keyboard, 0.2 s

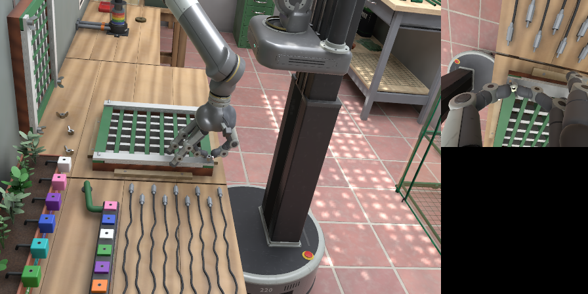R 68 759 1133, -4 100 -1, -96 -4 -27, 8, tips 0 -18 158, 30 108 170, 0 14 160, -30 108 169. Base. Camera 1600, 7 54 84, 99 -13 0

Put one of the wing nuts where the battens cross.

> r7 z2 thumb 0 -3 1 middle 0 4 1
